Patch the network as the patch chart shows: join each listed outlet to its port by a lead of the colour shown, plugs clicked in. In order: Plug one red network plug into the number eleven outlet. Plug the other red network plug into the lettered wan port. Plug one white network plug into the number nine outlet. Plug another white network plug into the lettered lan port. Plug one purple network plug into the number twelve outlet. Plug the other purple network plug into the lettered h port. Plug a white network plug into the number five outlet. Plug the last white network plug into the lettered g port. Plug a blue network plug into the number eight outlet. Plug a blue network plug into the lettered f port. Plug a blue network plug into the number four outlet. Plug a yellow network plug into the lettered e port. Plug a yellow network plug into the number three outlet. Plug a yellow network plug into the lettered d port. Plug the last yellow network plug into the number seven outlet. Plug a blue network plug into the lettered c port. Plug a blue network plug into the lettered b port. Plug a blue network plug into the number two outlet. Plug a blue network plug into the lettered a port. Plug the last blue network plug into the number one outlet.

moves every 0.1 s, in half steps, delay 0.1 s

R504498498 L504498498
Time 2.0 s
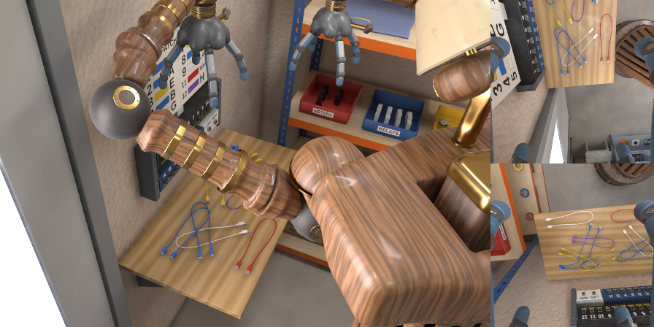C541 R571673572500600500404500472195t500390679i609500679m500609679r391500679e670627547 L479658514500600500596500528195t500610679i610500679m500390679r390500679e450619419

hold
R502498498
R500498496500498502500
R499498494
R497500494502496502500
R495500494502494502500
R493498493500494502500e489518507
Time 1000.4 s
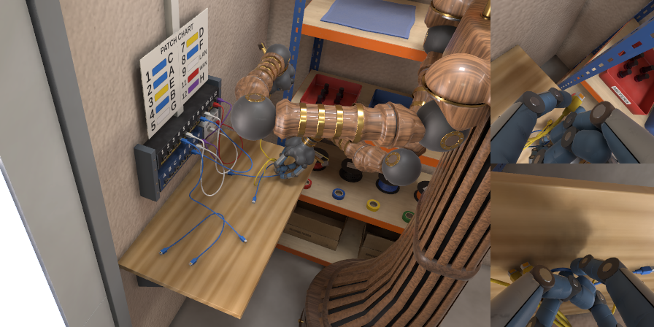C541 R552804583456590498421461453000t500521646i510500679m500516667r489500679e625711493 L537720611507576565528437572000t500479646i515501681m500525604r487499681e513652465

R502502502t500499505
Rt500498506
Rt500497507
hold
Rt500498503m500486490
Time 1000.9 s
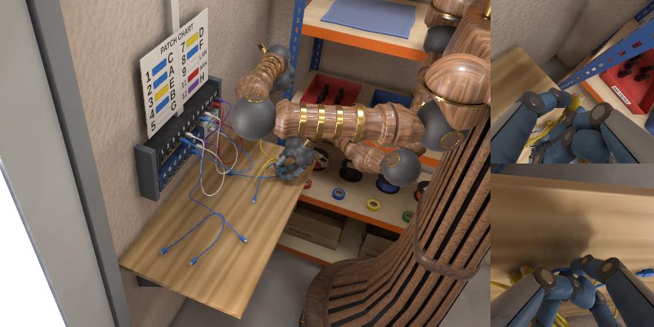C541 R552805583456590499421461453000t500522647i510500679m500516667r489500679e625712494 L537720611507576565528437572000t500479645i515501681m500524605r487499681e513652465

Rt500499502
hold
Rt500499503
L504496502
Rt500498505 L502492502
L500484502
Rt500497506 L496474502
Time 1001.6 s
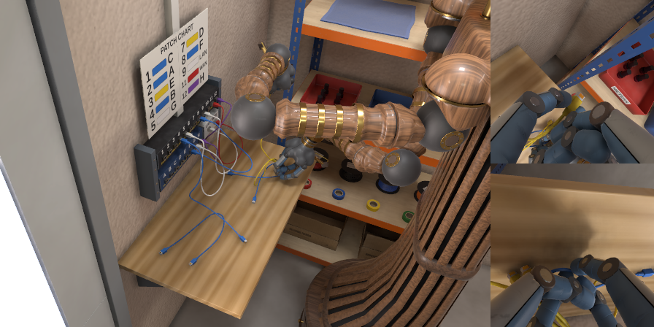C541 R552805583456590499421461453000t500522646i510500679m500516667r489500679e625712494 L537720611507576565528436572000t500479646i515501681m500524605r487499681e513651465

L494464503
Rt500499503 L492454503
Rt500499502 L490448505
L492446503500502500500
Rt500499503 L492444501
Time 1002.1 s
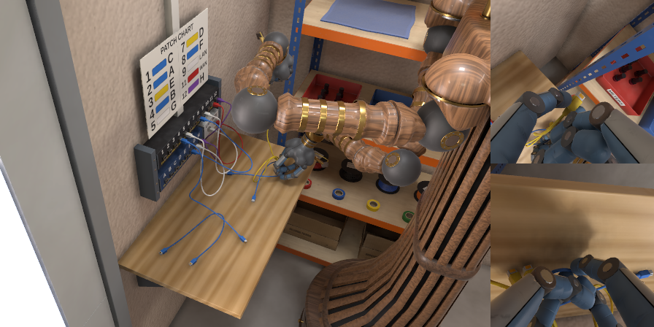C541 R552805583456590499421461453000t500522646i510500679m500516667r489500679e625712494 L534709612507576565528437572000t500479646i515501681m500524605r487499681e514646464

Rt500499504m500486490 L492444499
Rt500498505 L494442497
L495440492500498502500
Rt500497507 L497438488
Rt500498506 L499434486500498500500
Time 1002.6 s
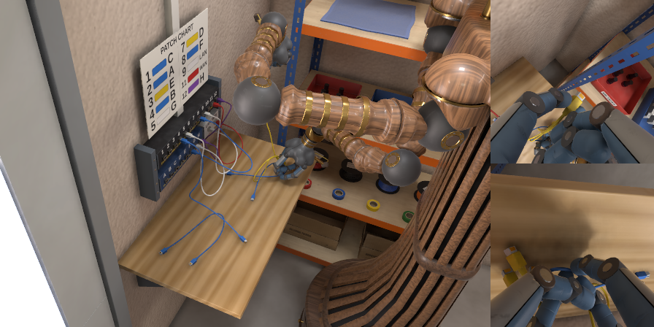C541 R552805583456590499421461453000t500522646i510500679m500516667r489500679e625712494 L532695611507576565529436572000t500479646i515501681m500524605r487499681e515638462

Rt500499503 L501434484
Rm500486490 L501436484500498500500
L499436486
L499444488
Rt500498504 L499454490500498500500
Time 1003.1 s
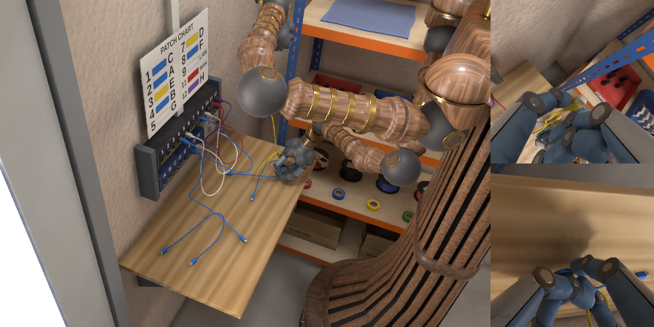C541 R552805583456590499421461453000t500522646i510500679m500516667r489500679e625712494 L530676606505576565528436572000t500479646i515501681m500524605r487498681e517629457

Rt500498505 L501464494
Rt500498506 L504476496
Rr506500497
Rt500497508r509500495 L502496502
Rt500496507r514500492 L502498502
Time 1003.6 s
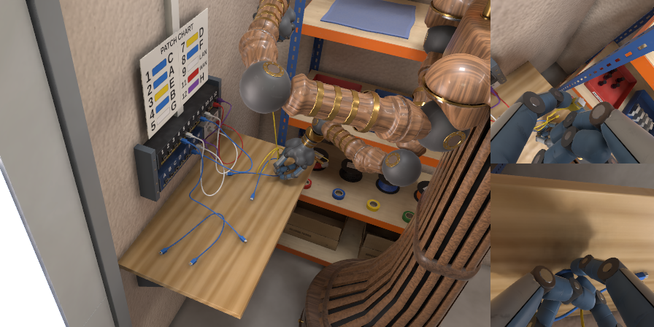C541 R552805583456590499421461453000t500523646i510501679m500516667r489500679e625712494 L530668604505576565527436572000t500479646i515501681m500524605r487498681e518625455

Rt500498503r516499490
Rm500486490
Rr516499490
Rm500486490
Rt500498504i495500497r516500490
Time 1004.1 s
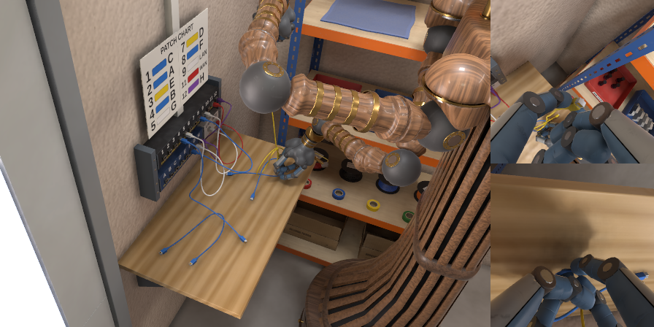C541 R552805583456590499421461453000t500522646i510500679m500516667r490500678e625712494 L530668604505576565527436572000t500479646i515501681m500524605r487498681e518625455

Rt500498505
Rt500498506
Rt500497507m500486490
Rt500497506
Rt500498503m500486490r516501490
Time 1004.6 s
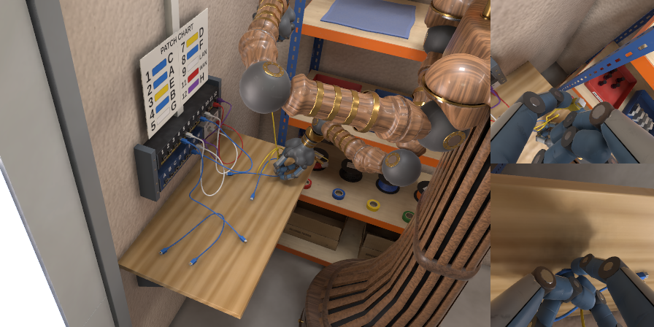C541 R552805583456590499421461453000t500523646i511500679m500516667r491500678e625712494 L530668604505576565527436572000t500479646i515501681m500524605r487498681e518625455

Rr513501492
Rr507500496
Rr505500497
Rt500498504m500486490r505500497
Rt500498505r505500497
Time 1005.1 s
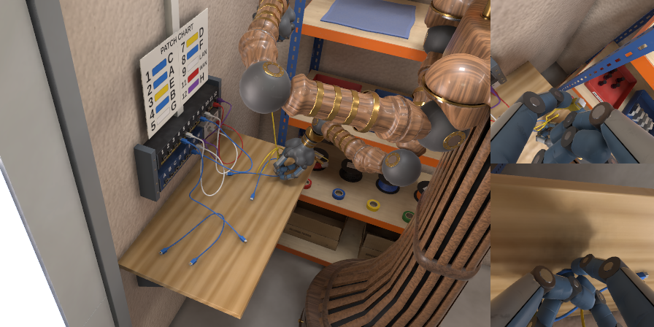C541 R552805583456590499421461453000t500522646i511501679m500515667r490500678e625712494 L530668604505576565527436572000t500479646i515501681m500524605r487498681e518625455

Rt500498506
Rt500498507r505500497
Rt500497508
Rt500497507
Rt500498503m500486490
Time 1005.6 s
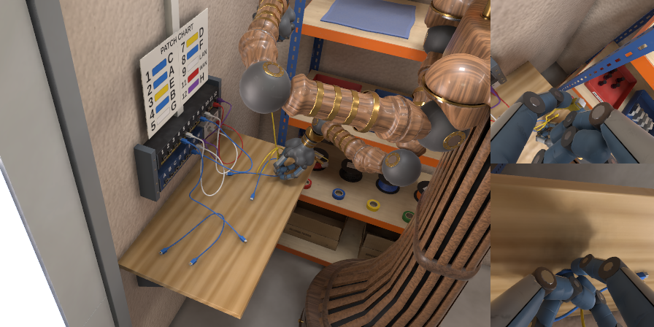C541 R552805583456590499421461453000t500523646i511501679m500516667r490500678e625712494 L530668604505576565527436572000t500479645i515501681m500524605r487498681e518625455

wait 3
Rt500498504m500486490
Rt500498505
Rt500498506
Rt500497507
hold
Rt500498503
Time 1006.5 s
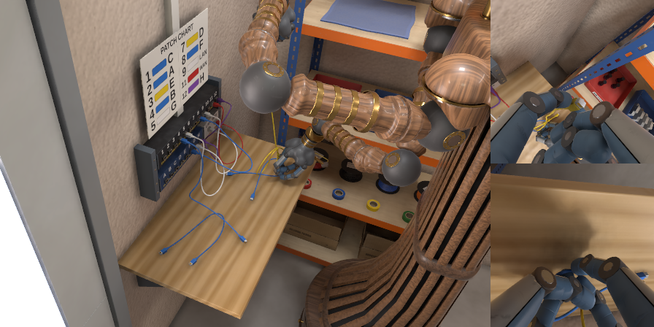C541 R552805583456590499421461453000t500523646i511501679m500516667r490500678e625712494 L530668604505576565527436572000t500479646i515501681m500524605r487498681e518625455

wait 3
Rt500498504m500486490
Rt500498505
Rt500498506
Rt500498507
Rt500497508
hold
Rt500497504m500486490
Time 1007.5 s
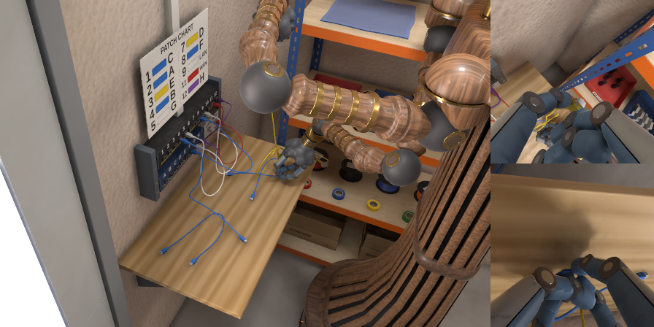C541 R552805583456590499421461453000t500523646i511501679m500516667r490500678e625712494 L530668604505576565527436572000t500479646i515500681m500524605r487498681e518625455

Rt500498503
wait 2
Rt500498504m500486490
Rt500498505
Rt500497506
Rt500497507
hold
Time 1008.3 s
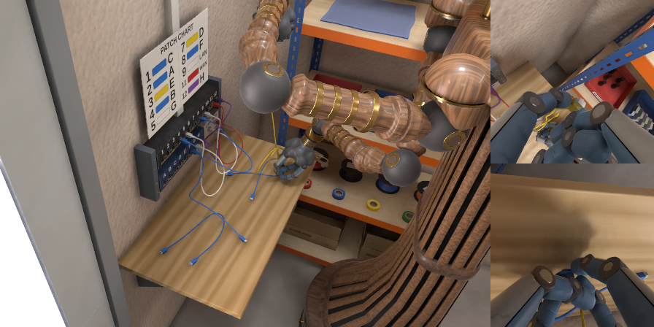C541 R552805583456590499421461453000t500522646i511501679m500515667r490500678e625712494 L530668604505576565527436572000t500479646i515500681m500525604r487498681e518625455

Rt500498503
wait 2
Rm500486490
Rt500499504
Rt500498505m500486490
Rt500498506
Rt500497507
Rt500497508
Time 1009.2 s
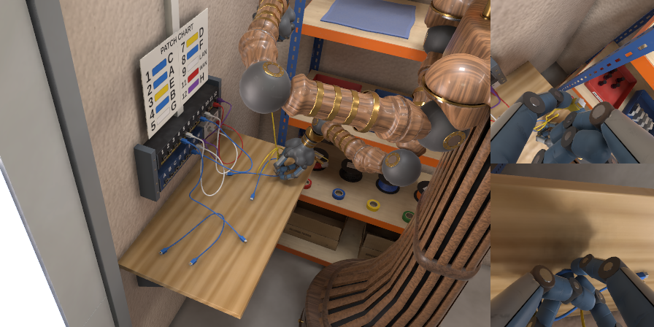C541 R552805583456590499421461453000t500522645i511500679m500514666r490500678e625712494 L530668604505576565527436572000t500479646i515500681m500524605r487498681e518625455

hold
Rt500498504m500486490
Rt500498503m500486490
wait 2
Rt500498504m500486490
Rt500498505
Rt500498506
Rt500497507
hold
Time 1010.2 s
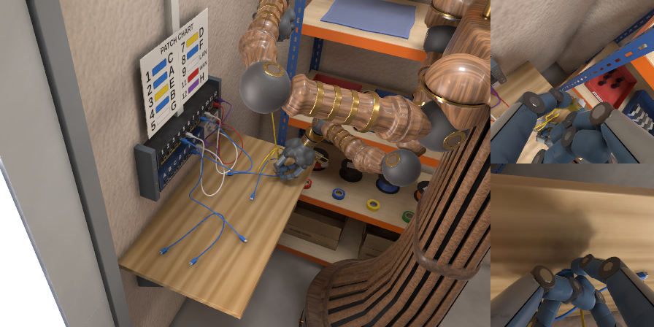C541 R552805583456590499421461453000t500523645i511501679m500514667r490500678e625712494 L530668604505576565527436572000t500479646i515500681m500524605r487499681e518625455

Rt500498503
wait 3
Rt500498504
Rt500498505m500486490
Rt500498506
Rt500498507
Rt500497508
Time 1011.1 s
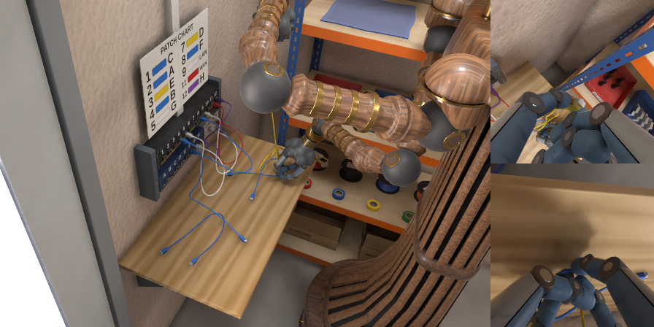C541 R552805583456590499421461453000t500523645i511500679m500514667r490500678e625712494 L530668604505576565527436572000t500479646i515500681m500524605r487499681e518625455

hold
Rt500498504m500486490
Rt500498503
hold
Rt500498504
hold
Rt500498505
Rt500497506
Rt500497507
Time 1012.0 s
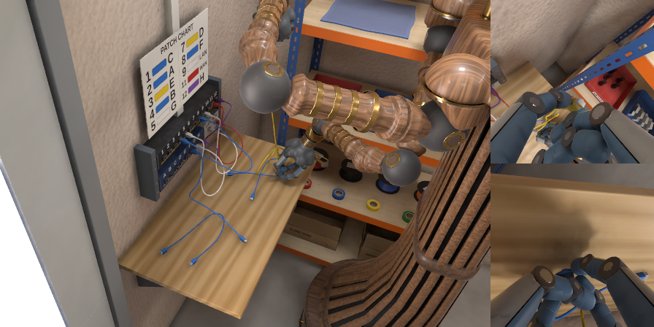C541 R552805583456590499421461453000t500523645i511500679m500514667r490500678e625712494 L530668604505576565527436572000t500479646i515500681m500524605r487499681e518625455

hold
Rt500498504
Rt500498503
hold
Rt500498504
hold
Rt500498505
Rt500498506m500486490
Rt500497507
Rt500496508
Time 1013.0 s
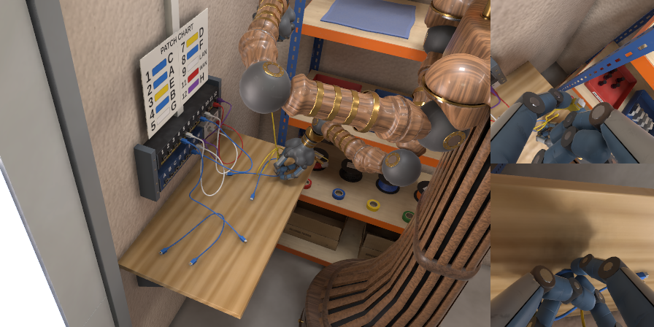C541 R552805583456590499421461453000t500523645i511500679m500514667r490500678e625712494 L530668604505576565527436572000t500479646i515500681m500524605r487499681e518625455

Rt500496508
Rt500498504
Rt500498503m500486490
hold
Rt500498504
hold
Rt500498505
Rt500497506m500486490
Rt500497507
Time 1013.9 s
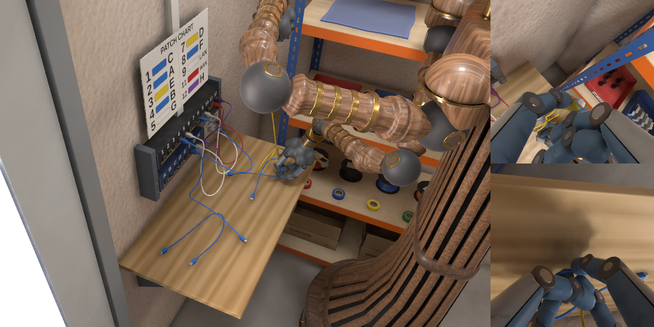C541 R552805583456590499421461453000t500523645i511500679m500514667r490500678e625712494 L530668604505576565527436572000t500479645i515500681m500524605r487499681e518625455

hold
Rt500498504
Rt500498503
hold
Rt500498504
hold
Rt500498505
Rt500498506
Rt500497507
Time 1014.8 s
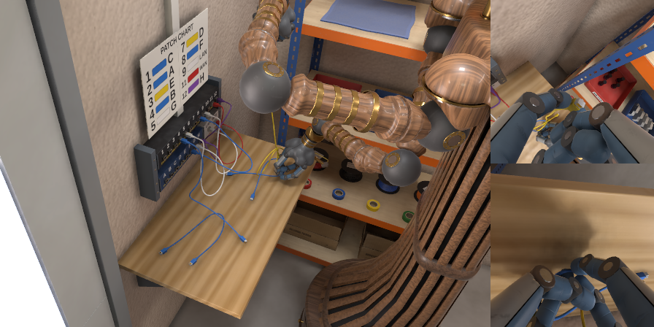C541 R552805583456590499421461453000t500522645i511500679m500513667r490500678e625712494 L530668604505576565527436572000t500479645i515500681m500524605r487499681e518625455

Rt500497508
hold
Rt500498504
Rm500486490
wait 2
Rm500486490
Rt500497505
Rt500497506
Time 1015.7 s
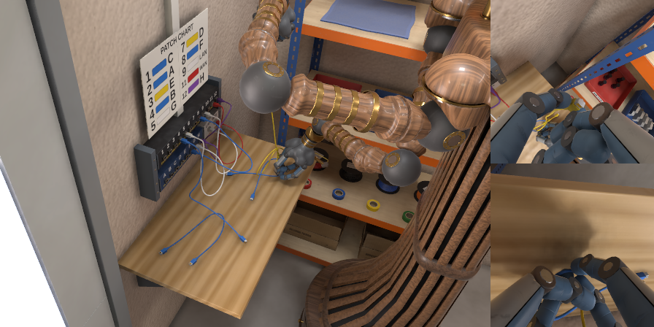C541 R552805583456590499421461453000t500523645i511500679m500514667r490500678e625712494 L530668604505576565527436572000t500479645i515500681m500524605r487499681e518625455

Rt500497507
hold
Rt500498504
Rt500498503
hold
Rt500498504
Rt500498505m500486490
hold
Rt500498506
Rt500497507
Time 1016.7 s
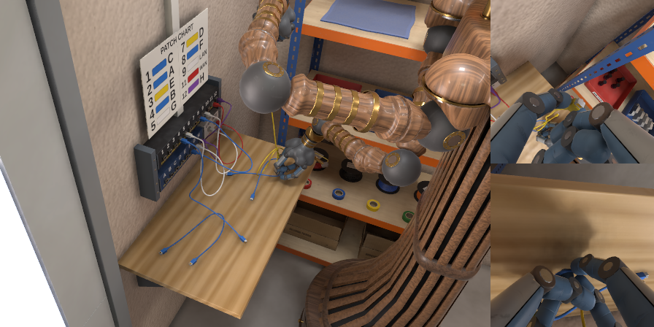C541 R552805583456590499421461453000t500523645i511500679m500513667r490500678e625712494 L530668604505576565527436572000t500479645i515499681m500524605r487499681e518625455

Rt500496508
Rt500496508
Rt500498504
Rt500498503
hold
Rt500498504
Rt500498505
hold
Rt500497506
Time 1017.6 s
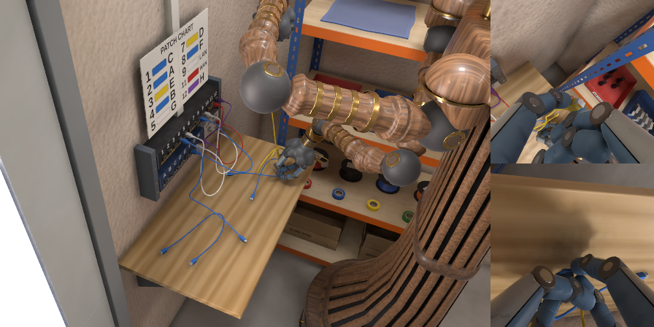C541 R552805583456590499421461453000t500523645i511500679m500513667r490500678e625712494 L530668604505576565527436572000t500479645i515499681m500524605r487499681e518625455

Rt500497507
hold
Rt500498504
Rt500498503
hold
Rt500498504
Rt500498505
hold
Rt500498506
Rt500497507
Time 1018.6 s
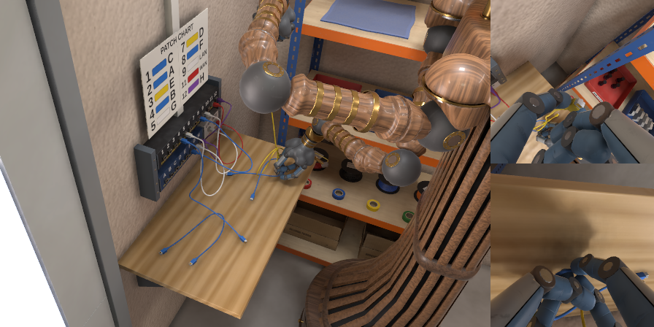C541 R552805583456590499421461453000t500523645i511500679m500513667r490500678e625712494 L530668604505576565527436572000t500479645i515499681m500524605r487500681e518625455

Rt500496508
Rt500496508
Rt500498504 L500492504
Rt500498503 L497486506
L495478508
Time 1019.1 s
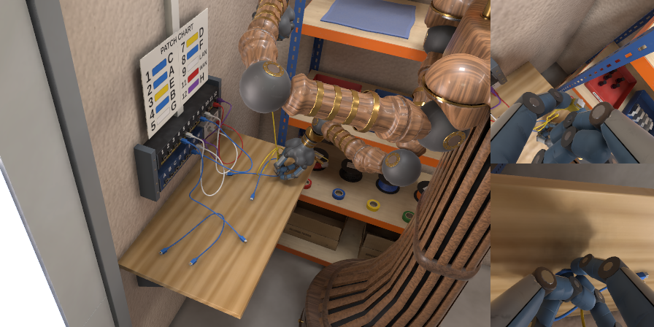C541 R552805583456590499421461453000t500523645i511500679m500513667r490500678e625712494 L529667604505576565527436572000t500479646i515499681m500524605r487500681e518625455

Rt500498504 L491472511
Rt500498505 L485466511
L483462512
Rt500497506 L481460514
Rt500497507 L483462514
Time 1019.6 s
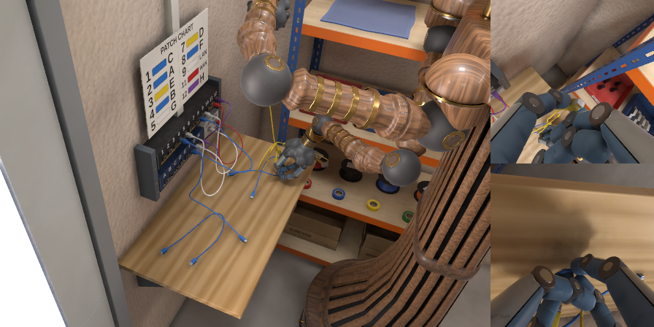C541 R552805583456590499421461453000t500523645i511500679m500513667r490500678e625712494 L525658606505576565527436572000t500479645i515499681m500524605r487500681e518623458

L483460514
Rt500498504 L485462513
Rt500498503 L487468513
L489474511
Rt500498504 L493480509
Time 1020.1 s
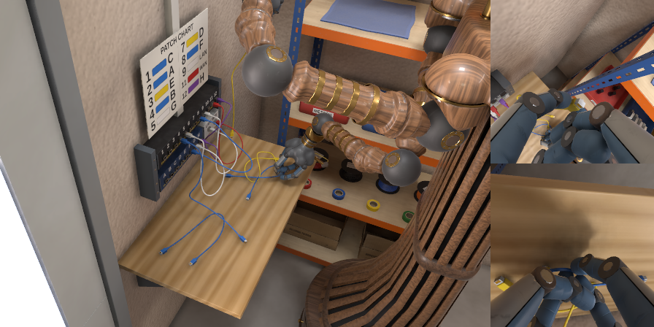C541 R552805583456590499421461453000t500522645i511500679m500513667r490500678e625712494 L520649609505576565527436572000t500479646i515500681m500524605r487500681e519620463

Rt500498505 L496486504
hold
Rt500497506
Rt500497507 L504498502
hold
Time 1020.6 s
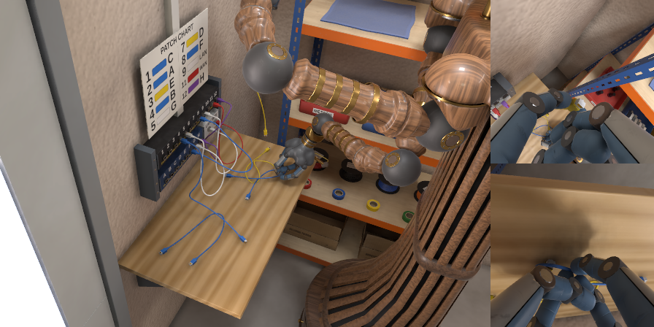C541 R552805583456590499421461453000t500522645i511500679m500513667r490499678e625712494 L518647610505576565527436572000t500479645i515500681m500524605r487500681e519619464

Rt500498504
L504500504498500500500
hold
hold
Rt500498505
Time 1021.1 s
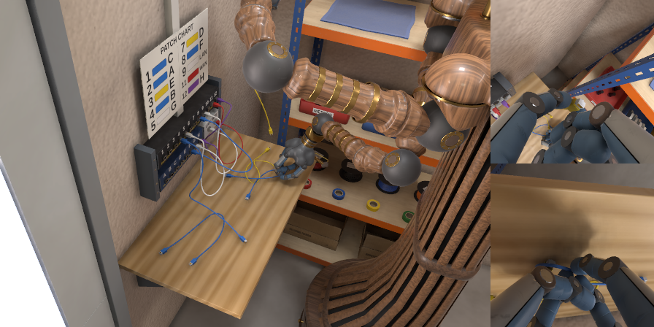C541 R552805583456590499421461453000t500522645i511500679m500513667r490499678e625712494 L518647611505576565527437573000t500479646i515500681m500524605r487500681e519618465

hold
Rt500497506
Rt500497507
hold
Rt500498504
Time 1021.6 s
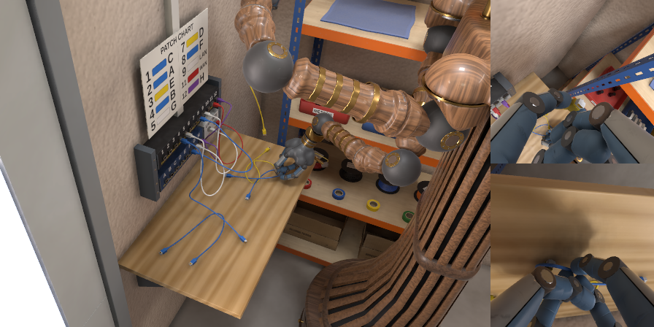C541 R552805583456590499421461453000t500522645i511500679m500513667r490499678e625712494 L518647610505576565527437573000t500479646i515500681m500524605r487500681e519618465

hold
hold
hold
Rt500498505
hold
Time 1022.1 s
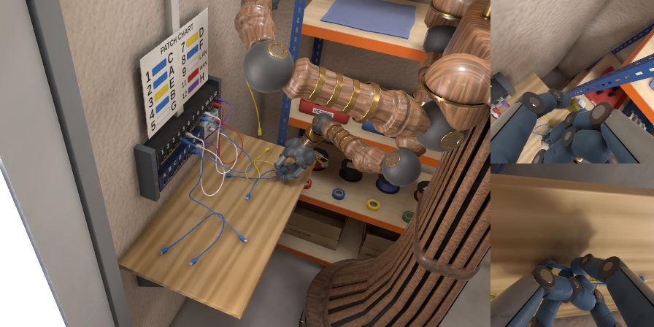C541 R552805583456590499421461453000t500523645i511500679m500513667r490499678e625712494 L518647611505576565527437573000t500479646i515500681m500524605r487500681e519618465

Rt500497506
Rt500497507
hold
Rt500498504
hold
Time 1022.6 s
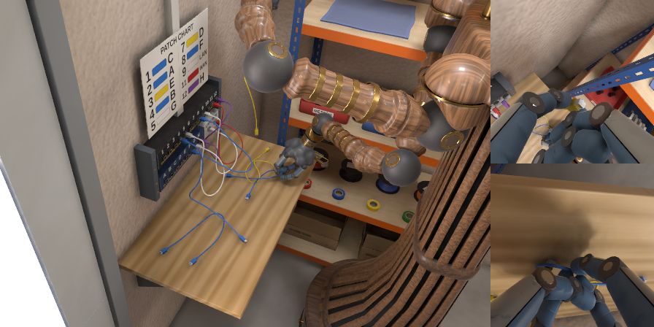C541 R552805583456590499421461453000t500523645i511500679m500513667r490499678e625712494 L518647611505576565527437573000t500479646i515500681m500524605r487500681e519618465

hold
hold
Rt500498505
Rt500498506
hold
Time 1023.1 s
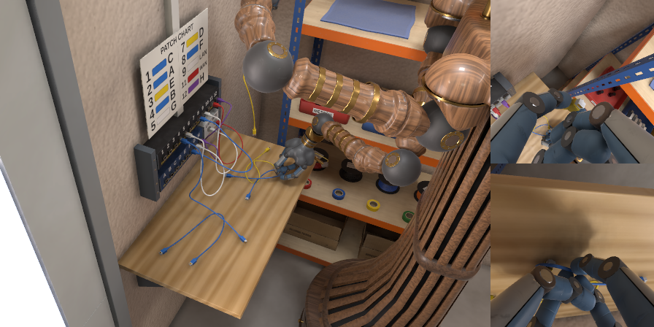C541 R552805583456590499421461453000t500523645i511500679m500513667r490499678e625712494 L518647611505576565527437573000t500479646i515500681m500524605r487500681e519618465

Rt500497507
hold
Rt500497504
hold
Rt500498504
